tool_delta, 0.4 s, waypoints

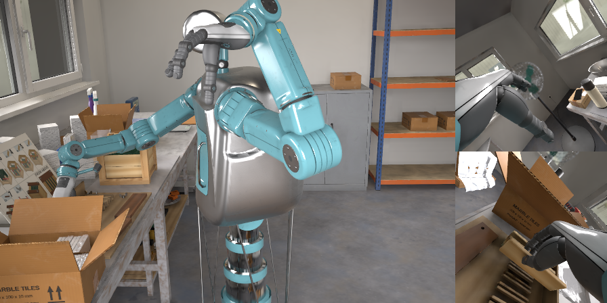R -522 574 1278, -1 100 -5, -11 -5 -99, 4, tips 15 37 124, 23 57 126, 7 57 125. L -61 95 742, -33 86 -40, 42 51 75, 96, tips 15 12 123, 21 -106 124, 4 -106 125. Base. Camera 666, -1 27 96, 100 3 0

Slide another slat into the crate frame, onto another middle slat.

R472361430503496540496t502513496i500494498m500494498 L500500499t500500500 B500500500
